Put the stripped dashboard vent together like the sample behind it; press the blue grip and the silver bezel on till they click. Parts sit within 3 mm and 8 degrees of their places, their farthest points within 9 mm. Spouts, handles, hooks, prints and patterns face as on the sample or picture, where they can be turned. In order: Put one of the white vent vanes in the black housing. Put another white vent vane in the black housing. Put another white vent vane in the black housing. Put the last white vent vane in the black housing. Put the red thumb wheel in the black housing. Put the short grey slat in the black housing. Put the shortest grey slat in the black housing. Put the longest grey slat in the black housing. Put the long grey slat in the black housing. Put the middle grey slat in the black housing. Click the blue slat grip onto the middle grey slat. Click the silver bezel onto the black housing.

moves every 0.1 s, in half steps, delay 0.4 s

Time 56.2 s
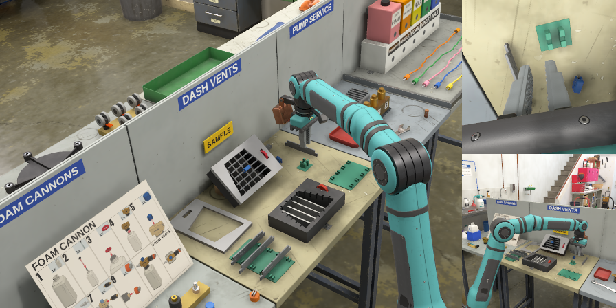C535 R542786676500600499437499422016

hold
hold
R500512497
R502528499
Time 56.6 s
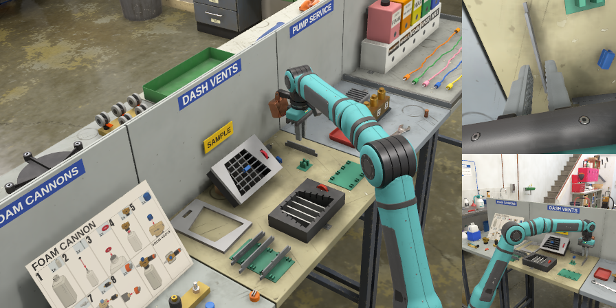C535 R540789687500600500438500422016

R500540500
R499540498
R500534497
R500526497
R500514497
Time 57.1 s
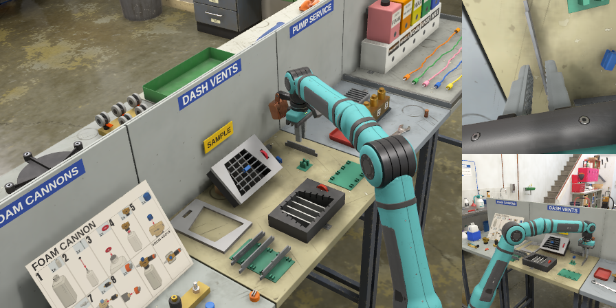C535 R540791687500600500438500422016

hold
hold
hold
hold
